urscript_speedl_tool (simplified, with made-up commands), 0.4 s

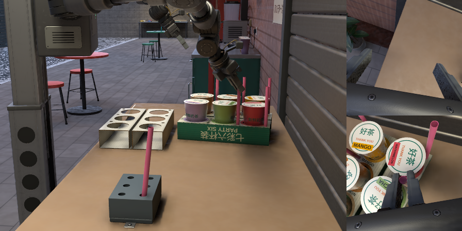R 234 265 1476, 57 78 26, 42 0 -91, 11. L 58 162 2078, 61 79 2, 2 1 -100, 104. Base. Camera 469, 0 24 97, 100 0 0

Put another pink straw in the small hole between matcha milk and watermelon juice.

right: speedl(in_tool([-0.002, 0.000, 0.003, 0.00, 0.00, 0.00]), a=5)
right: rq_move(233)
left: speedl(in_tool([0.000, 0.000, 0.000, 0.00, 0.00, 0.00]), a=5)
left: rq_move(14)
set_base([0.000, 0.000, 0.000])
